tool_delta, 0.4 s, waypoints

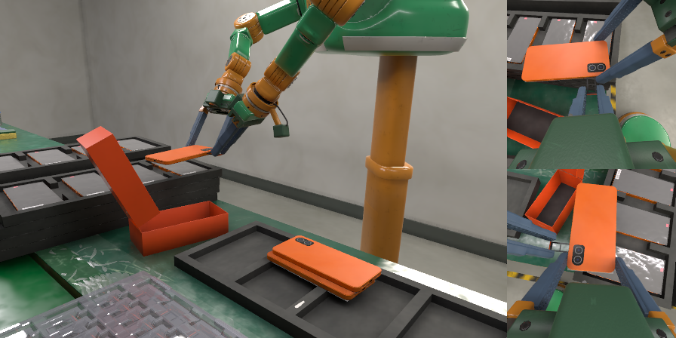R -118 200 893, -34 81 -47, -81 0 58, 75. L -73 193 834, -56 75 37, 56 2 83, 16. Camera 331, 0 27 96, 100 -1 0

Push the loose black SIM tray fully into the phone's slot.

R501499499501501500490 L499500500500500500493
